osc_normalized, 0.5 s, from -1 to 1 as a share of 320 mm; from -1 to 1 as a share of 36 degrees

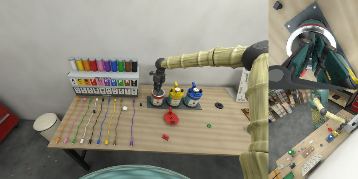R 844 -194 158, 0 0 -100, 61 -79 -1, 7. Base. Camera 133 -1 817, 73 0 -68, -1 -100 0

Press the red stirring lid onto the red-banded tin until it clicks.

[0.001, -0.002, 0.002, 0.000, 0.000, 0.000, 0.61, 0.000, 0.000, 0.000]
